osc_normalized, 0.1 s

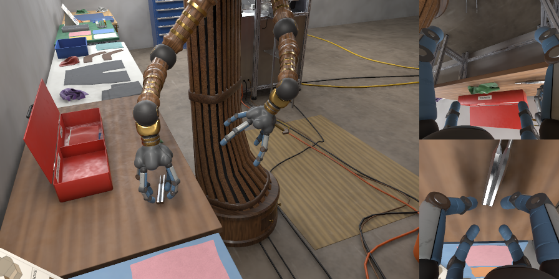R 95 -862 904, 15 -15 -98, 99 2 15, 64, tips 0 -42 179, 42 0 179, 0 42 178, -42 0 179. L 245 -494 943, -54 -20 -82, 79 -46 -40, 195, tips 0 109 179, 110 0 179, 0 -110 179, -110 0 179. Base. Camera 654 -1505 1599, -42 75 -51, 88 47 -3

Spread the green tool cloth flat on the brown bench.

[-0.006, 0.005, 0.012, 0.000, 0.000, 0.000, 0.29, 0.000, 0.000, 0.000, 0.000, 0.000, 0.000, 0.000, 0.000, 0.000, 0.000, 0.000, 0.000, 0.000, 0.000, 0.000, 0.000, 0.000, 0.000, -1.00, 0.000, 0.000, 0.000, 0.000, 0.000, 0.000, 0.000, 0.000, 0.000, 0.000, 0.000, 0.000, 0.000, 0.000, 0.000]
